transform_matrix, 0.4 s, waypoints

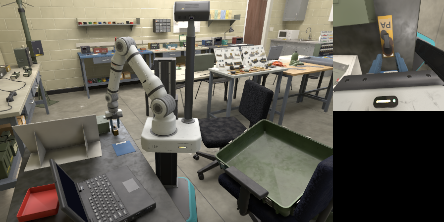R -135 -361 766, 1 1 -100, -49 87 0, 34. Base. Camera 1173 90 1448, -92 -6 -39, -6 100 -1
matrix: -0.873 -0.487 0.009 -0.135 -0.487 0.873 0.005 -0.361 -0.010 0.001 -1.000 0.766; gripper: 0.034
base: 0.000 0.000 0.000

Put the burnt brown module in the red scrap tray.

matrix: -0.867 -0.498 0.009 -0.168 -0.498 0.867 0.008 -0.382 -0.011 0.003 -1.000 0.755
